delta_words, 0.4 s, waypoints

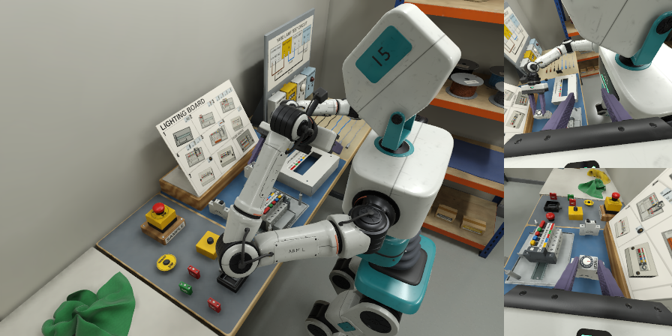R 1 818 982, -50 67 -55, -74 -1 67, 44. L 190 526 717, 47 65 59, 78 0 -62, 66. Base. Camera 926, -1 65 76, 100 2 0

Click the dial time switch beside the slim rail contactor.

R right 92 down 1 near 22 ccw 2 close 10 L right 0 tipaway 0
